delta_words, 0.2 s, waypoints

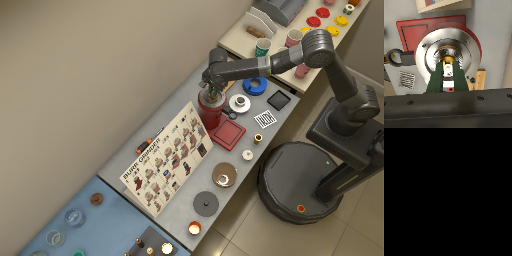R 135 1162 816, 0 100 0, -80 0 61, 14. Base. Camera 1450, 3 88 47, 100 -3 0

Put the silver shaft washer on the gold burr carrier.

R down 6 tipaway 0 close 4 B500500500
